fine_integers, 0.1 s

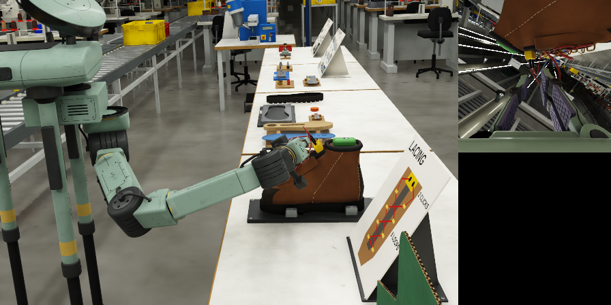R 742 -243 222, 44 90 -6, -79 36 -49, 23. Base. Camera 463 -1659 647, 7 95 -29, 100 -8 -5
74174,-24283,22153,-12040,11342,4562,2323,0,0,0

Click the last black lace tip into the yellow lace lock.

70661,-26314,23384,-13883,13834,3968,5980,0,10,4
